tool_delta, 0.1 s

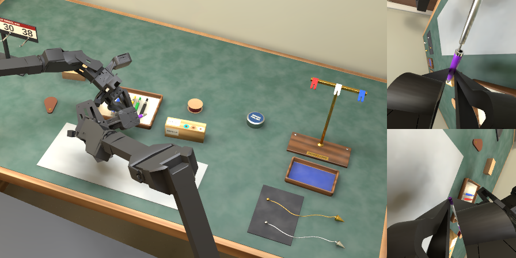R -184 1133 1079, -5 73 68, -39 -64 66, 5. L -97 1137 1155, 74 52 -42, -30 83 47, 9. Camera 1220, 4 72 70, 100 -6 0

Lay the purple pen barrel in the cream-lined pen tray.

R493500502500499501496 L502499501500501501496
